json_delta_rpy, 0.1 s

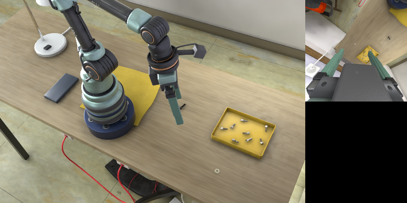R 193 -239 286, 12 -15 -98, 22 97 -12, 78. Camera 76 -762 980, 7 63 -78, 97 -24 -11

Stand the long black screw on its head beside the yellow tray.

{"arm": {"position": {"x": 2.0, "y": 5.5, "z": -5.0}, "rotation": {"roll": -1.0, "pitch": 0.5, "yaw": 5.0}, "grip": 0.48}}
